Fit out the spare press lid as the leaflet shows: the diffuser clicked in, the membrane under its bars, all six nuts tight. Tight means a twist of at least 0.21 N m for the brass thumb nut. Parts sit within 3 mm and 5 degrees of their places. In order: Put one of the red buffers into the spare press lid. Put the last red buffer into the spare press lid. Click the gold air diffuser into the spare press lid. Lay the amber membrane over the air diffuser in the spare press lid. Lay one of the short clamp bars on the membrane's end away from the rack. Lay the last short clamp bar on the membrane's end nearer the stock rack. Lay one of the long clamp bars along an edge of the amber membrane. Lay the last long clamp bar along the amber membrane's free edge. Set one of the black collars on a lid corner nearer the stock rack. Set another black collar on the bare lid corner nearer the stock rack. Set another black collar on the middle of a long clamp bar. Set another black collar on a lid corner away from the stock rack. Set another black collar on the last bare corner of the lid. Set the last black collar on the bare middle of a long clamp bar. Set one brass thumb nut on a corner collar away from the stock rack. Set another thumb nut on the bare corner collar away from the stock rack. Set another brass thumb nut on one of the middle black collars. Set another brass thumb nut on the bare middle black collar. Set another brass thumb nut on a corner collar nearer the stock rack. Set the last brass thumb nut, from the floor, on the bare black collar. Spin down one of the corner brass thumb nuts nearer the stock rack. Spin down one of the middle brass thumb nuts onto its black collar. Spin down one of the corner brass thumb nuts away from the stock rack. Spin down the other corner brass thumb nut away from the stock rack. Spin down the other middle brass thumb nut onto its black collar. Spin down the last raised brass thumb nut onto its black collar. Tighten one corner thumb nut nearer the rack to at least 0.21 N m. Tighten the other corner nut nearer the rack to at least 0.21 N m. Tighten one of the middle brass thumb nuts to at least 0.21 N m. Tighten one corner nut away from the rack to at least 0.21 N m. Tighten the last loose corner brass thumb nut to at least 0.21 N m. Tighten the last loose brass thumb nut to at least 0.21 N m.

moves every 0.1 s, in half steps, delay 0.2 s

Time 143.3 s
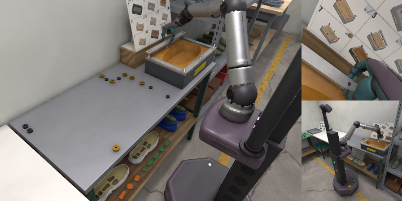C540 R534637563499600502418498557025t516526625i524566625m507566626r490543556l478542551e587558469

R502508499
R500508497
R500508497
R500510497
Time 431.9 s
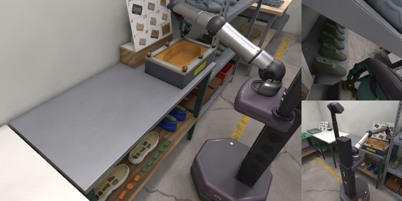C540 R564640603500600501587499550018t501532621i524566625m506566624r490541560l479539554e590592513

Rt505497500i500501500m500501500
Rt501501500
hold
Rt499501500
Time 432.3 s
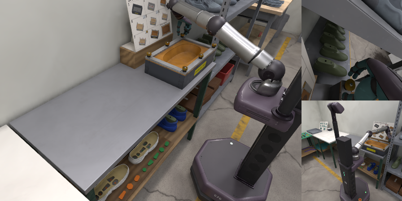C540 R563640604500600500587500550041t516518624i524574626m506575625r490540566l479539559e590592513

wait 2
R506498498
R507498496500494500500
R506498498500468500500
R503498497500440500500
R502496496500414500500
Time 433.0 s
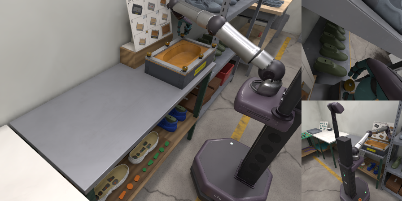C540 R564640604500600500586500551039t515519624i524574625m506574625r490540566l479539559e590591513

R505498496502398499500
R505498496502388499500
R503500497503386500500
R503498497501384502500
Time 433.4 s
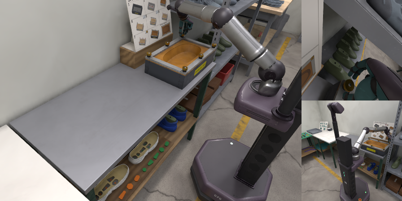C540 R564640604500600499556501583039t515519624i524574625m506574625r490540566l479539559e592577501

R503498497501384502500
R503494500501404502500
R503494500504442502500
hold
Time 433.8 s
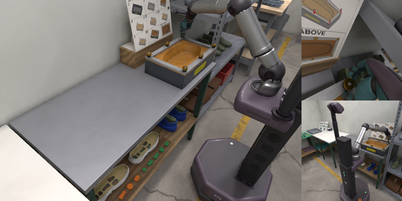C540 R564640603501600499489501599039t515519624i524574625m506574625r490540566l479539559e607561500

hold
hold
hold
hold
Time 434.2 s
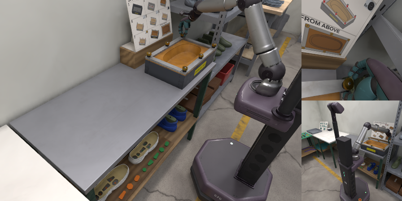C540 R564640603500600500464500593039t515519624i524574625m506574625r490540566l479539559e616558504

R500500500
R497504500t500505500i500495500m500495500
R497504500500502500500
R497502500500506500500t500505500i500495500m500495500
R500498500500508500500t500504500i500495500m500495500
R502498499500508500500t500504500i500495500m500495500
